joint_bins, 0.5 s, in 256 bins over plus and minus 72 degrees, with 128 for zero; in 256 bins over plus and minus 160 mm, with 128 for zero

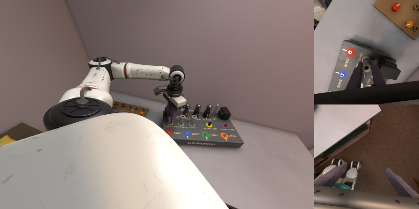R joints 110 63 -77 123 -65 110 -114, 329 -261 1093, 0 0 -100, 0 -100 0, 128. L joints 72 82 -75 117 -94 88 32, 369 394 902, 0 0 -100, 4 100 0, 26. Torso joints 360. Base. Head 62 40. Camera 109 75 1339, 36 68 -64, 88 -47 0

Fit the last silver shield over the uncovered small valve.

128 127 128 127 128 128 128 255 126 128 127 127 127 125 127 0 128 128 128 128 128 128
